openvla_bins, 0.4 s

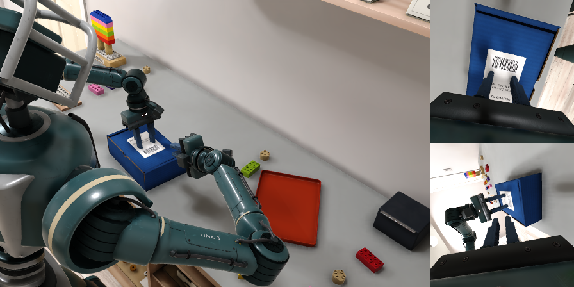R -111 18 1271, -59 -16 79, 20 92 34, 14. L -219 -6 1420, 8 84 53, -78 38 -49, 36. Base. Camera 954, 3 -79 -61

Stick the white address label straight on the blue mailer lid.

128 128 128 128 128 128 33 143 131 108 128 128 128 84 128 128 128
